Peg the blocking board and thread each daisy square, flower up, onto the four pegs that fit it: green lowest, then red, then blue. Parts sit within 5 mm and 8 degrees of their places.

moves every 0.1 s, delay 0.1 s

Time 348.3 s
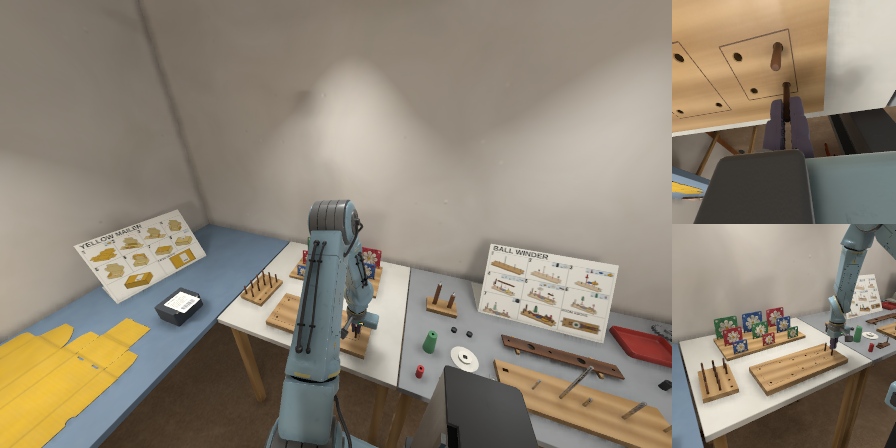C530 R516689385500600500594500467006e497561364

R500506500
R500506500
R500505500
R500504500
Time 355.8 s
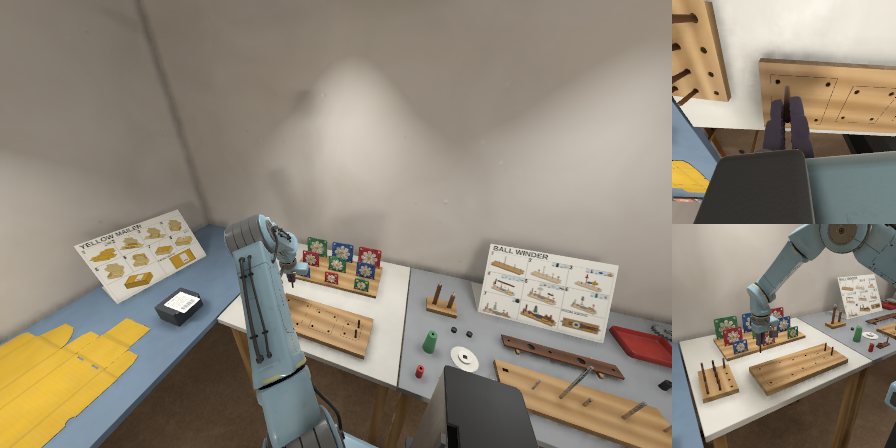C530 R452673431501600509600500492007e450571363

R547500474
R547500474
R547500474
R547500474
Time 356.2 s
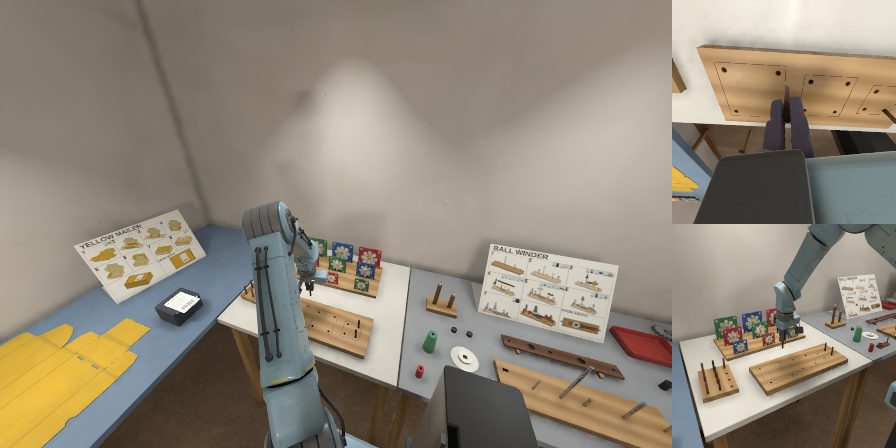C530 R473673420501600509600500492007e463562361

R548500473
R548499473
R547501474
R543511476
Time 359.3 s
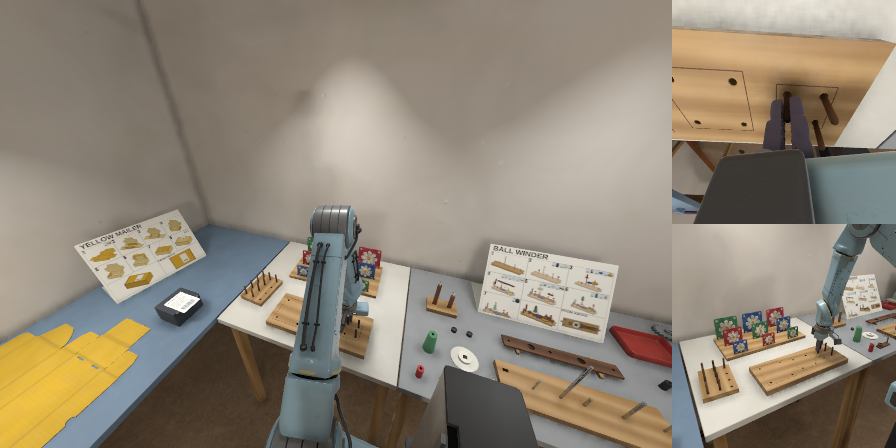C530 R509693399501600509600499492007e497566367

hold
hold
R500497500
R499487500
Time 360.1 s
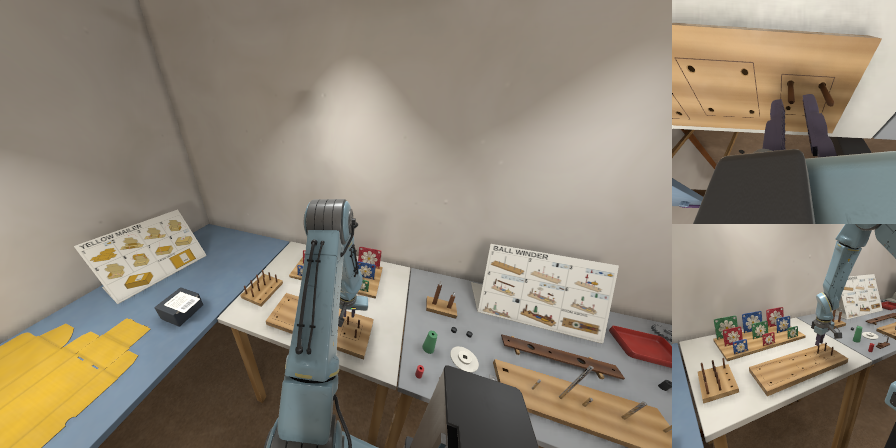C530 R507683400500600509600500492020e493559362

R463486526501496500500
R459496529501497500500
R458499529501497500500
R458500529501496500500
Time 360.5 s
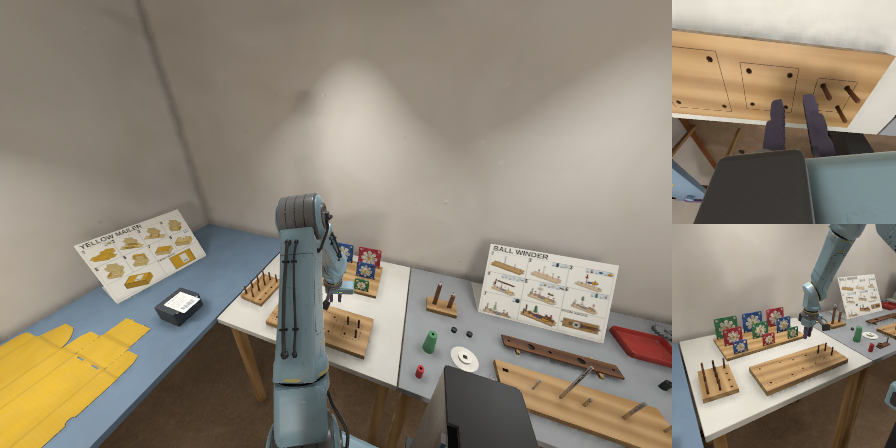C530 R493675410500599510600501497020e479557360

R457500529501496500500
R458500529502496500500
R458500529502496500500
R458500530502497500500
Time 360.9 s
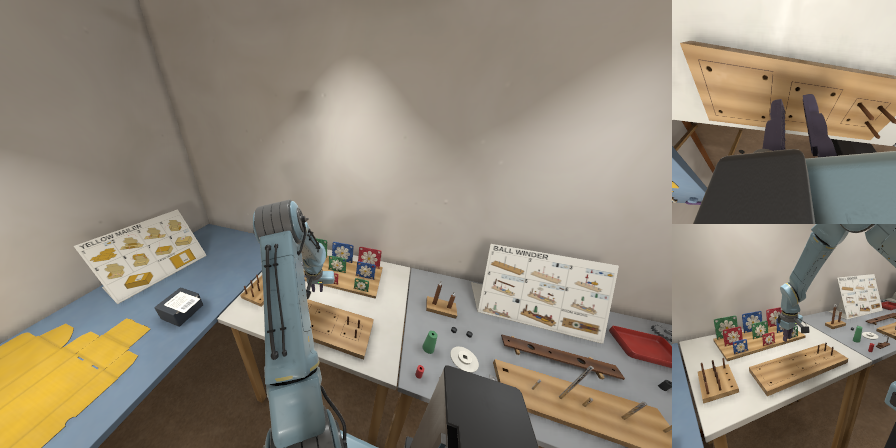C530 R474675423499599512600500503020e466563363

R457500530501497500500
R458499529501496500500
R458499529502496500500
R457500530502496500500
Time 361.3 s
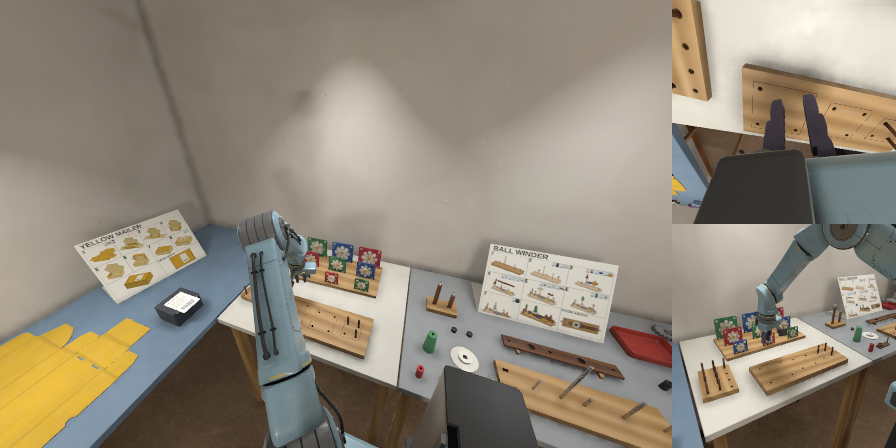C530 R455675436499599513600500508020e455572366

R458500530501496500500
R458500530501496501500
R459501528502497501500
R463507526502497500500
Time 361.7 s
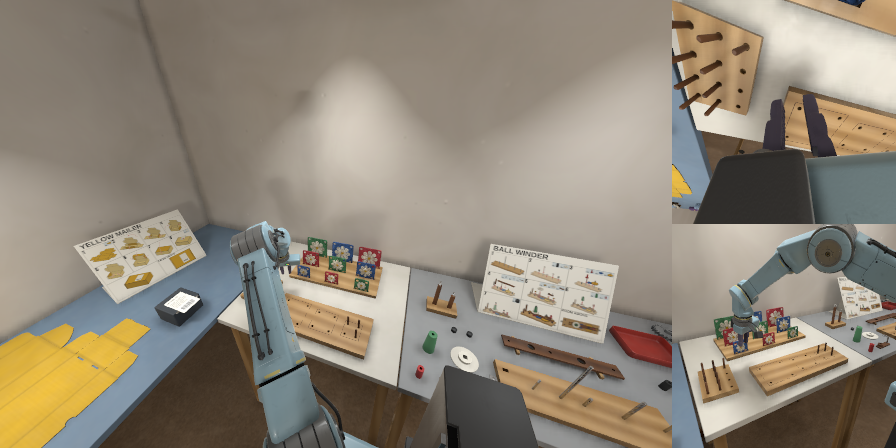C530 R437674449498599515599500514020e447585370

R468512523502497500500
R479518516
R491520507
R499515502
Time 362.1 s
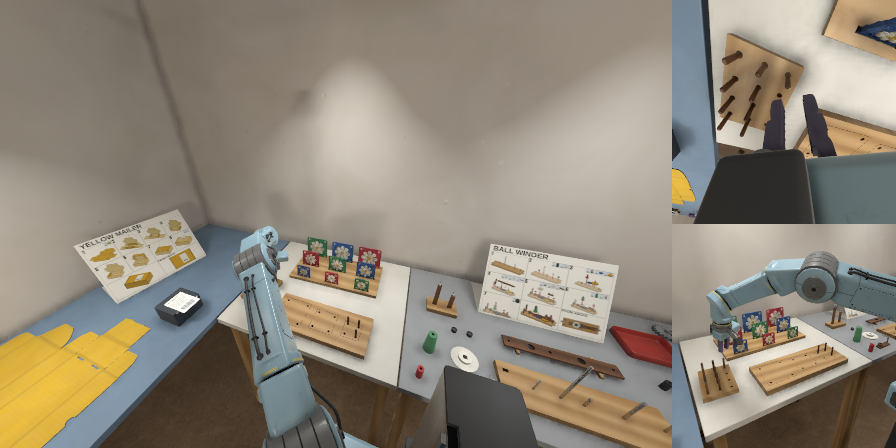C530 R423679458497598517598499518020e443603374

hold
R500501500
hold
hold
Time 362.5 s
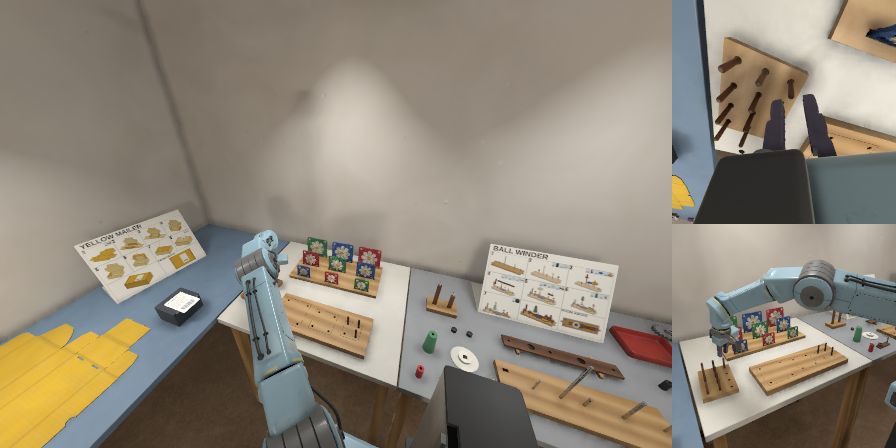C530 R422683459497598517598500518020e443606375

hold
R500506500
R501513500
R501518500
R502519500
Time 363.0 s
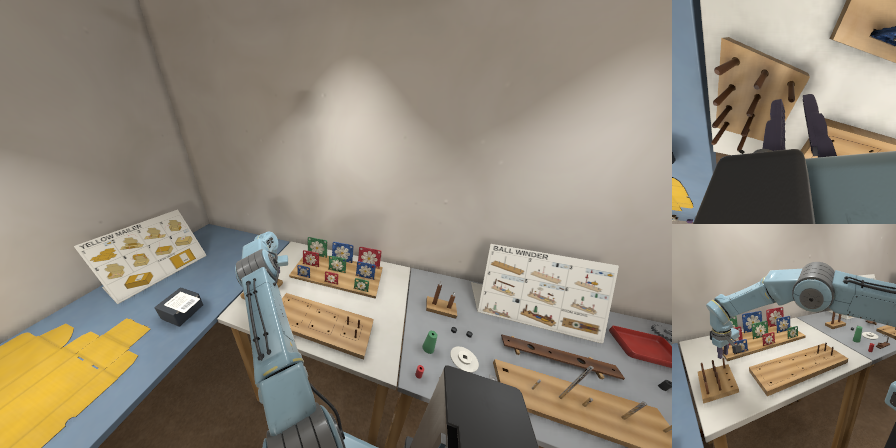C530 R422686459497598517598500518020e443608376

R502515501
R502510501
R501504500
hold
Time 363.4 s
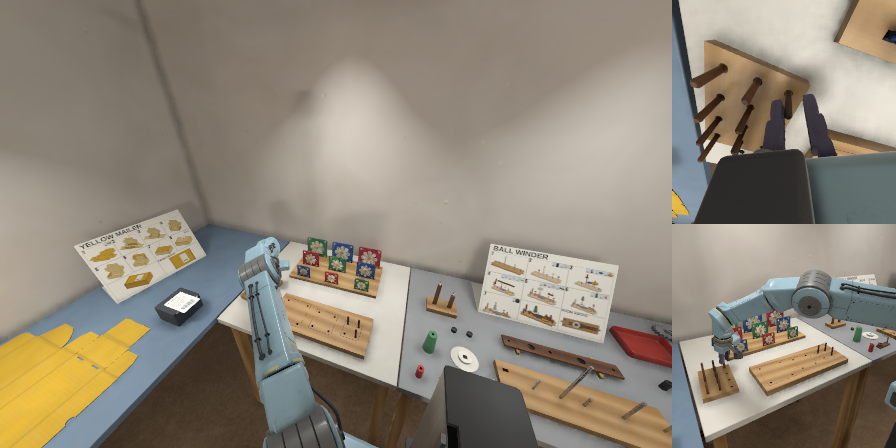C530 R423692459497598517598500518020e444612377

hold
hold
R500500500499499500480
hold
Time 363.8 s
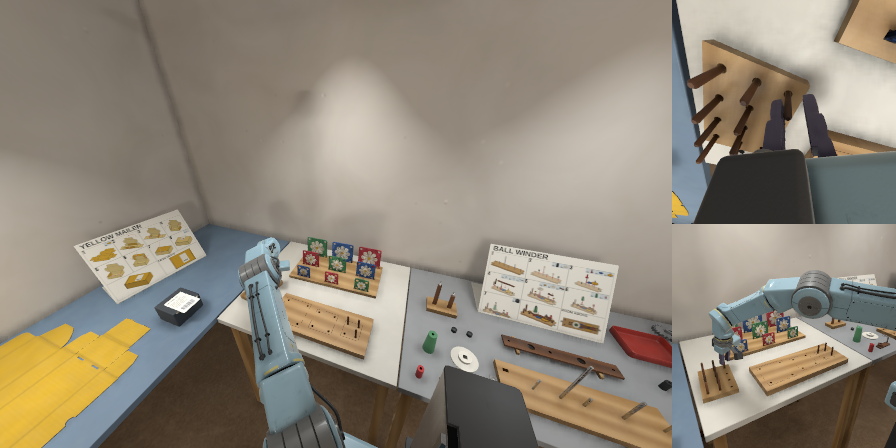C530 R423693459497598517598500518020e444612377

R500501500500500500500
hold
hold
hold
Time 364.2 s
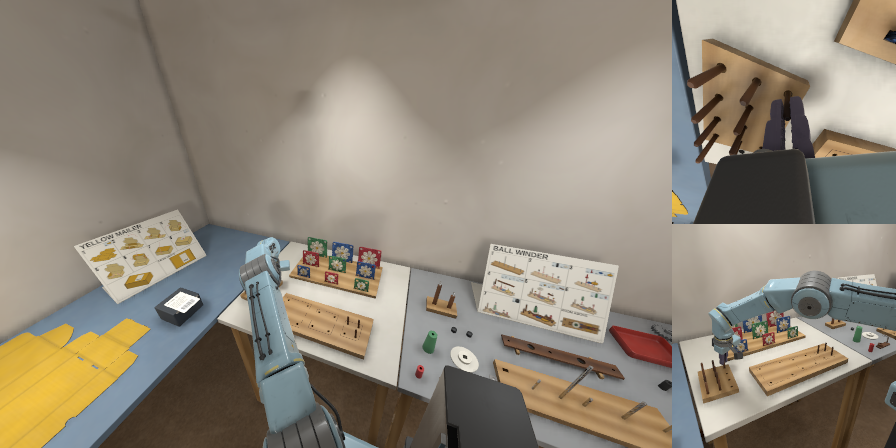C530 R423693459497598517598500518007e444613377

R500499500
R500493500
R500484500
R501474500
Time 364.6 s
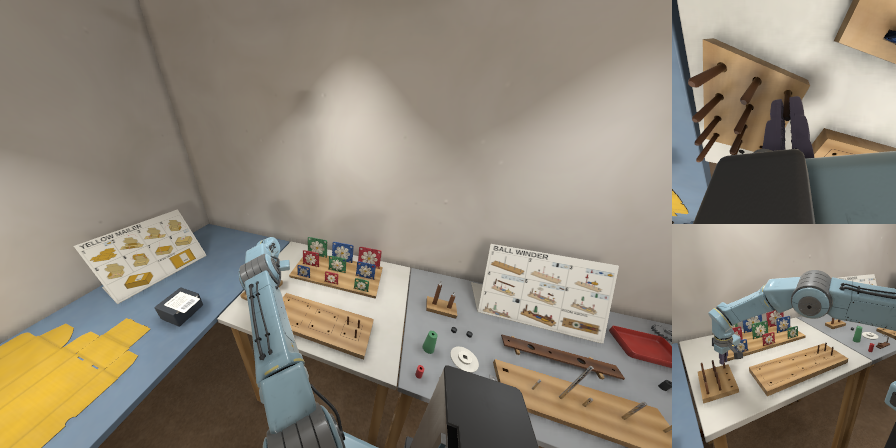C530 R423692459497599517598500518006e444612376

R503467498
R512464489
R522467480
R531479473
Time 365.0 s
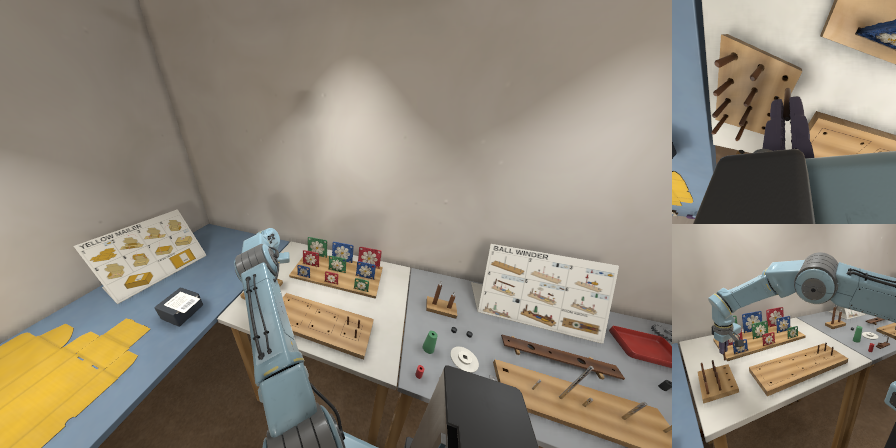C530 R426678457497598517598500518006e444599374

R537492469
R539498467
R539499466
R540500466e517470488
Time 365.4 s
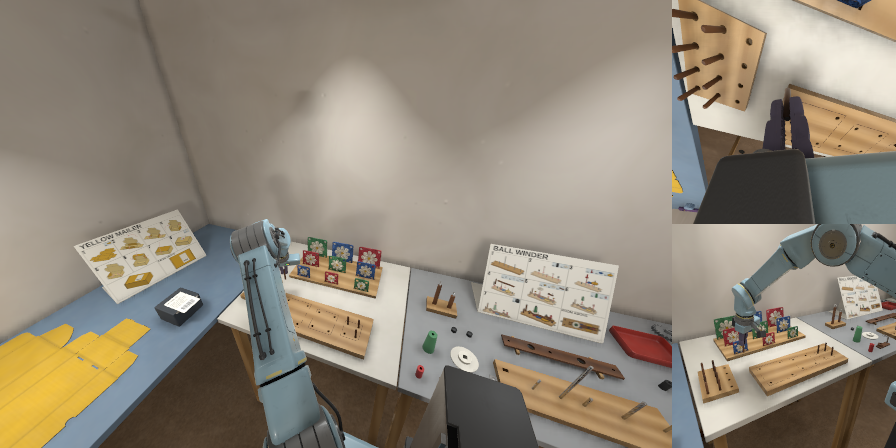C530 R441673444496598517598500518006e450578367

R539500466
R539500467
R540500466
R539500467
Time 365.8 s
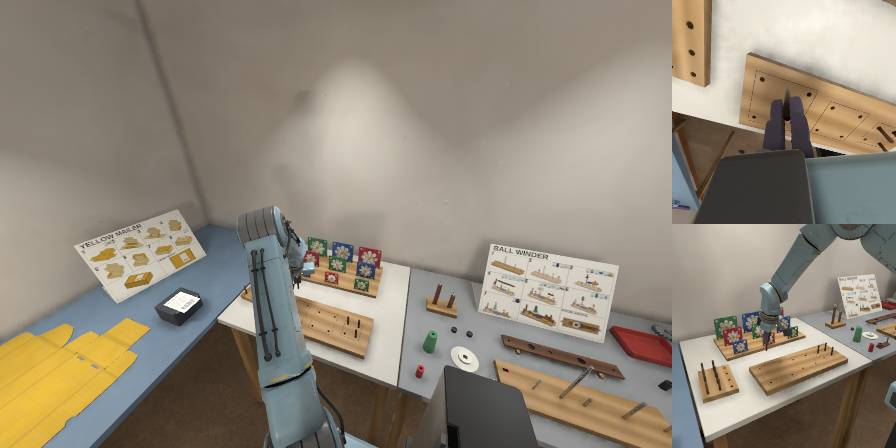C530 R458673429497598517598500518006e459565362

R538500467
R540500466
R540500467
R540500466
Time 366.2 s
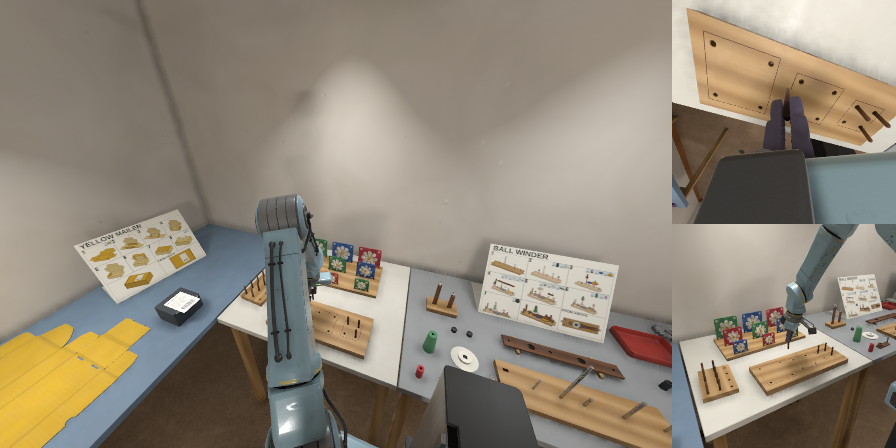C530 R476673414497598517598500518006e472556358

R538500467
R538500467
R539502467
R535511471
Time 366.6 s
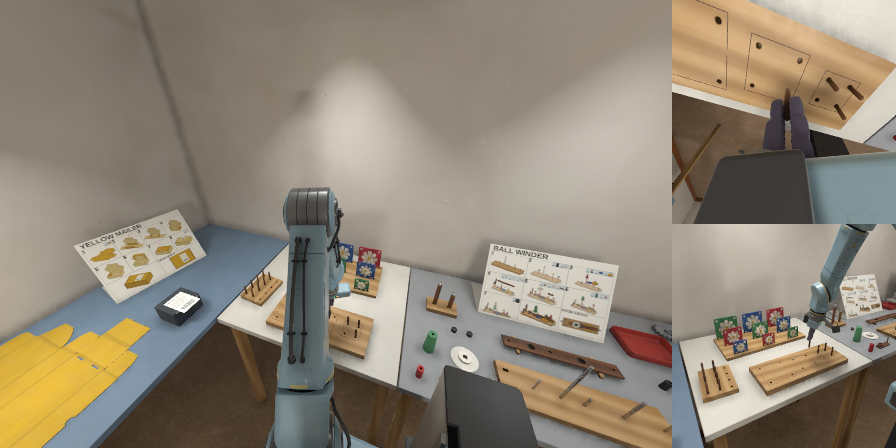C530 R493673400497598517598500518006e489550354

R529522475
R517526485
R506523495
R501514499
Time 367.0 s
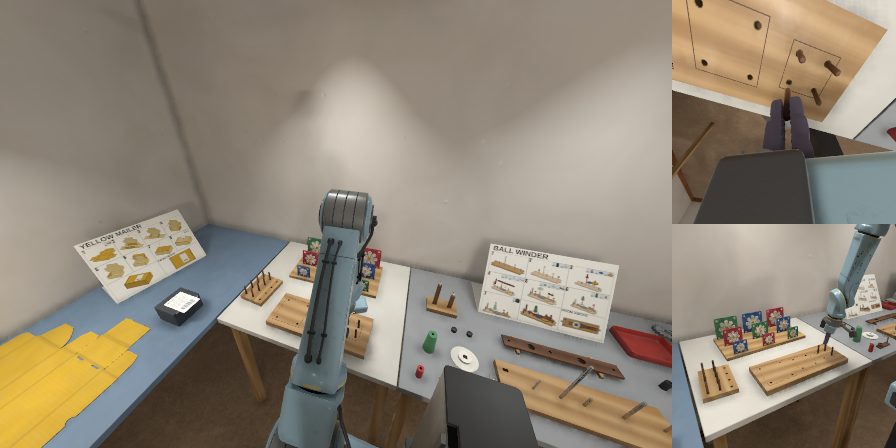C530 R505680389497599517598500518006e505553354

R500505500
hold
hold
hold
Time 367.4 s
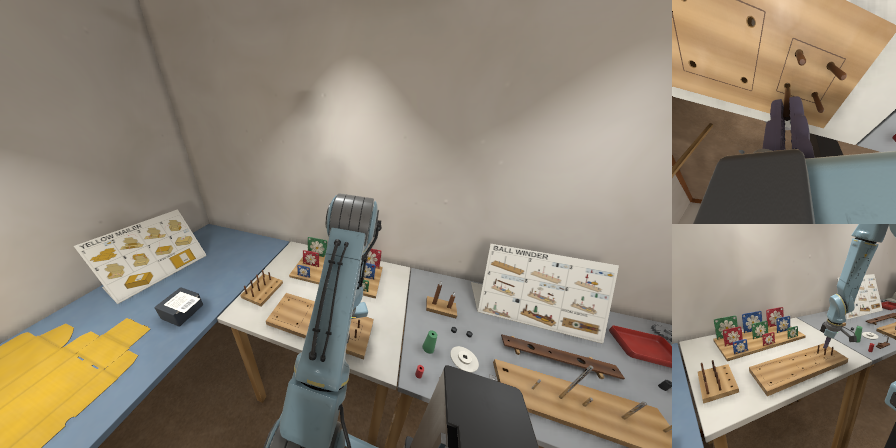C530 R505684389497599517598500518006e507556356

hold
R500501500
R500504500
R500505500
R500506500
R499506499
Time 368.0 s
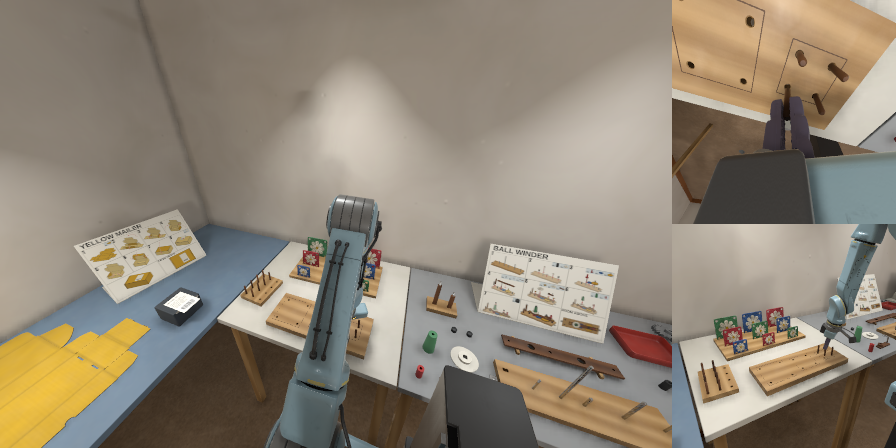C530 R505685389497599517598500518006e507557357

R499505499
R500505500
R501506500
R500506500
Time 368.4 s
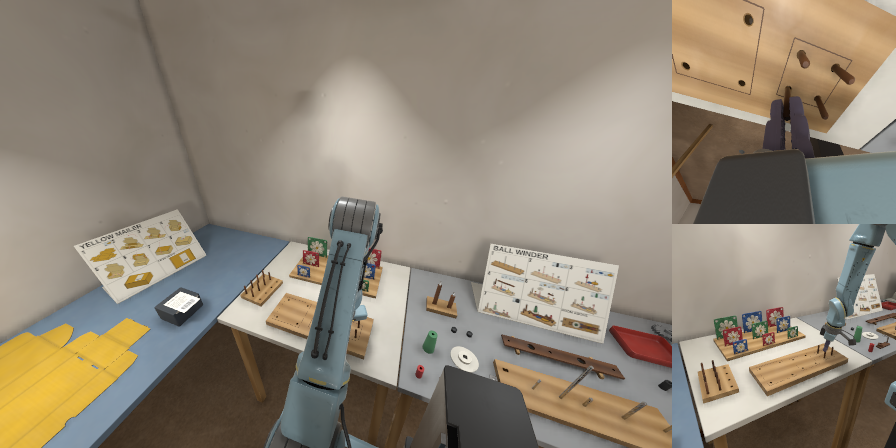C530 R505688389497599517598500518006e509559359

R500506500
R500506500
R500505500501500500500
R500505500
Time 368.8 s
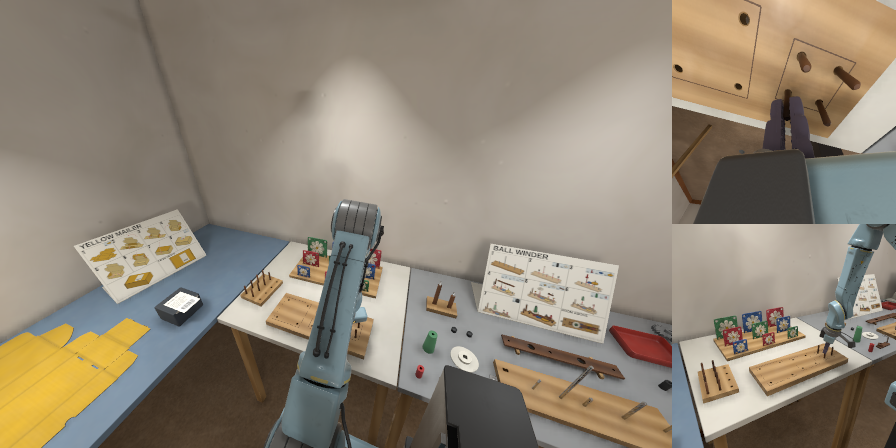C530 R505690389497599517598500518006e510561360

R500506500
hold
hold
R500500500
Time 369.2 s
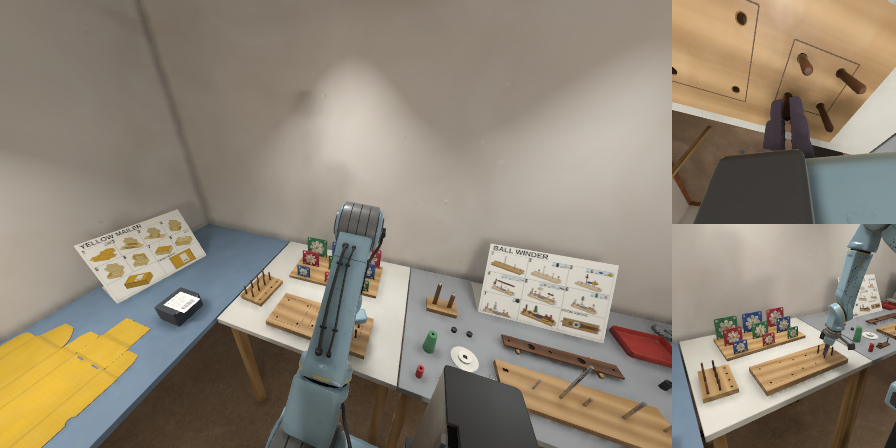C530 R505692389497598518598500518006e511563361

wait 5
R500500500500500500514
hold
hold
hold
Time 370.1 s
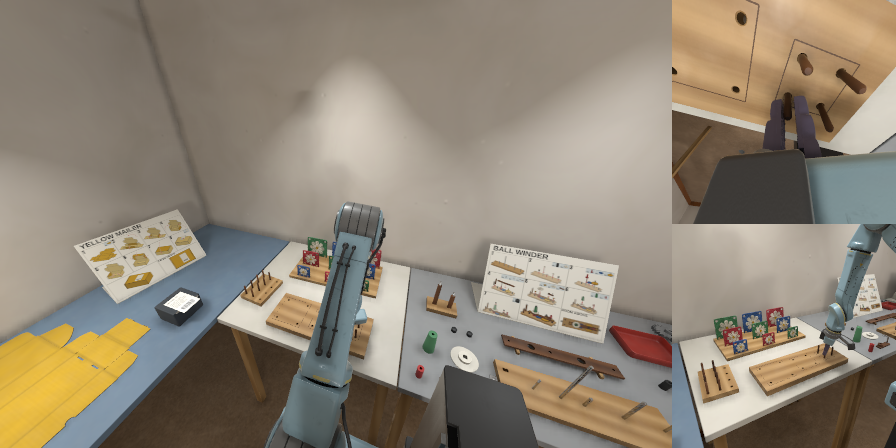C530 R505692389497598518598500518016e511563361

R500494500
R498483500
R494471501
R489462504499501500500
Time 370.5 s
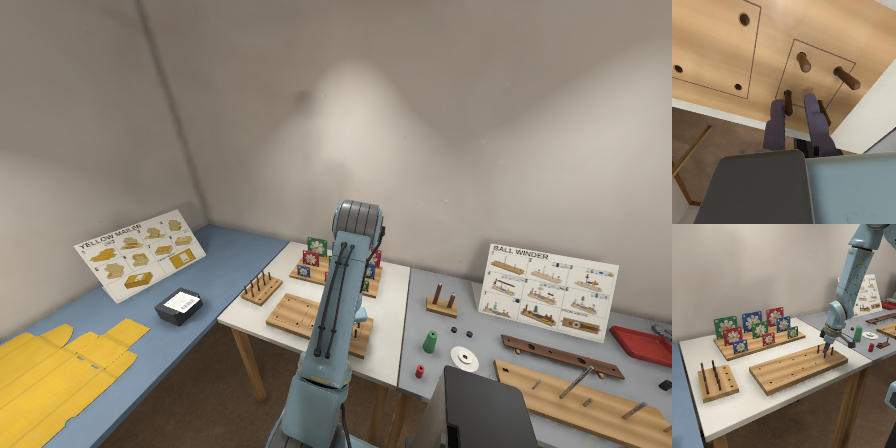C530 R505689389497598518598500518021e509560359

R480465509498503500500
R466478516498505500500
R456491521498506500500
R453498522497507500500
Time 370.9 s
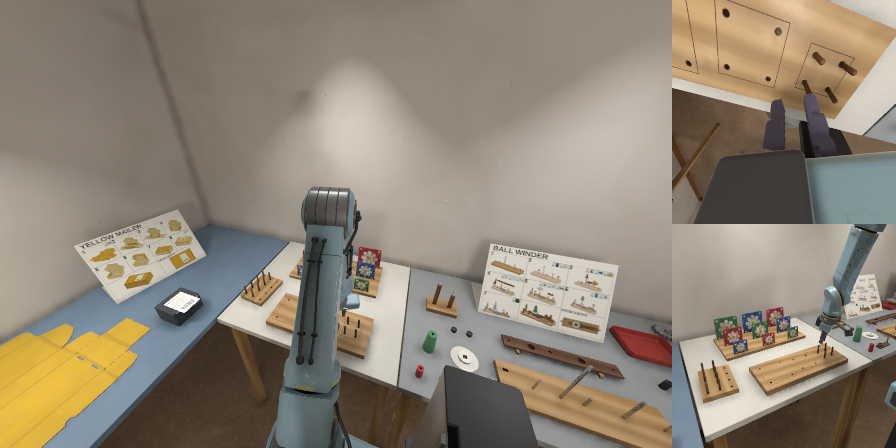C530 R496675393498599516599500514021e492550353

R454500521497507500500
R454500522498506500500
R454500521498506500500
R454500521498507500500
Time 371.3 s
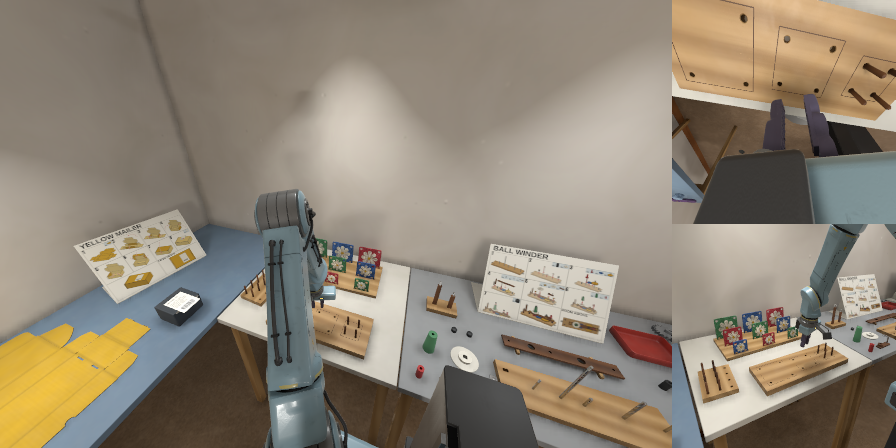C530 R476674402499599512600501504021e470553355

R454500521498507500500
R454500522498507501500
R454500522498506501500
R454500521498506500500
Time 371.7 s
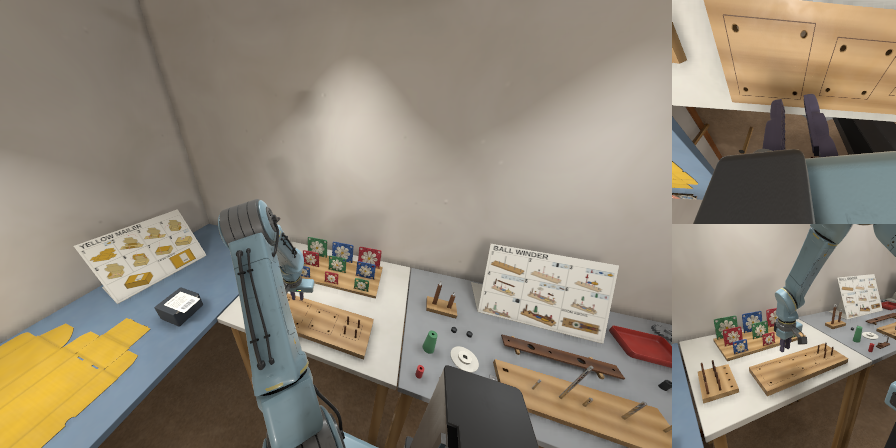C530 R455674411500600509600501493021e451560355

R453500521498507500500
R454500521498507501500
R455501522498507501500
R454500522497507500500
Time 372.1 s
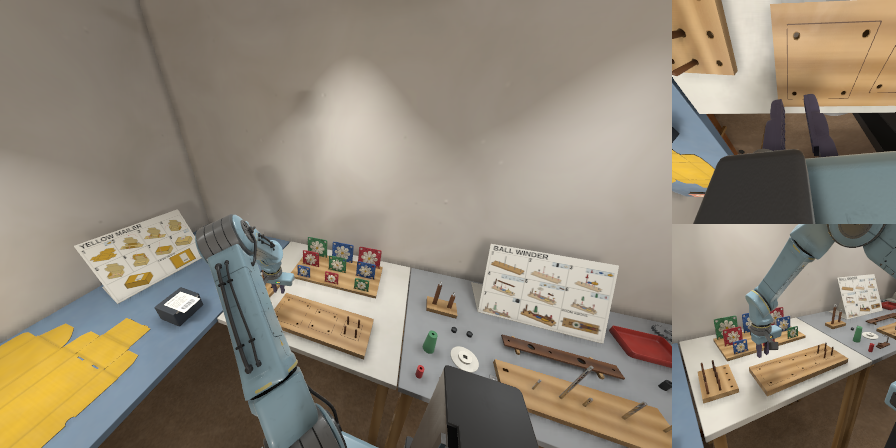C530 R435674420500600506599501483021e438570356

R454500521497506500500
R455500521498506501500
R457504520499506501500
R461510519499506500500
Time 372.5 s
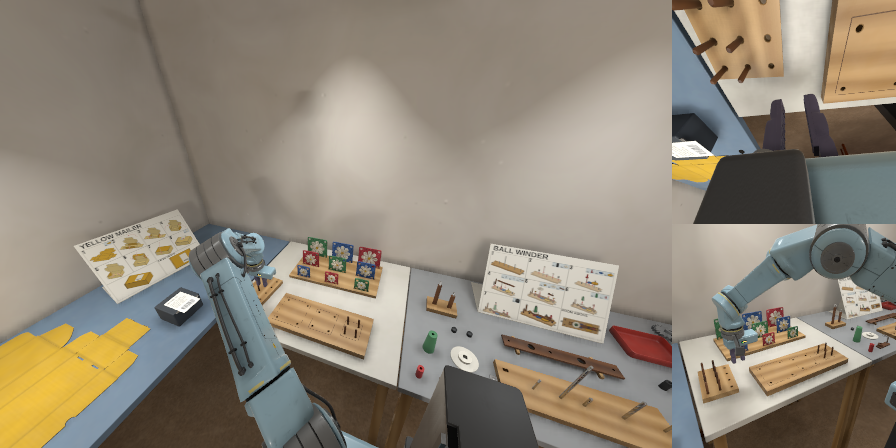C530 R414674430500600502596500473021e429585359

R469516515499505501500
R483521509499503501500
R494519503
R499511501
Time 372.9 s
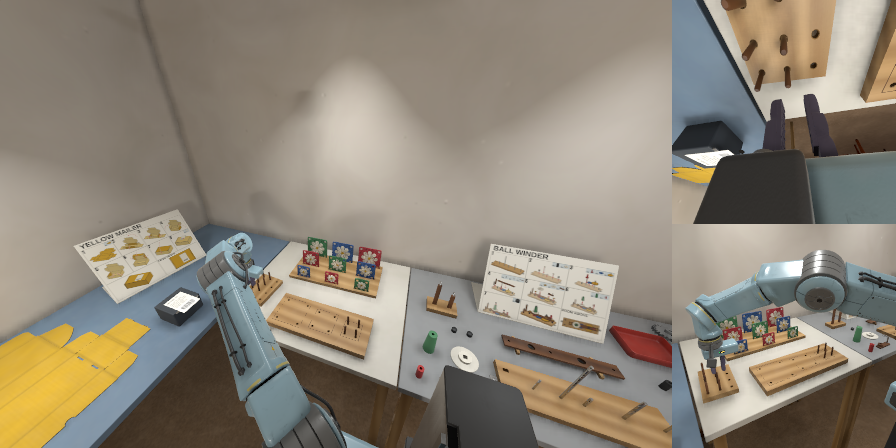C530 R401680436500600500594500466021e426601364

hold
hold
hold
hold
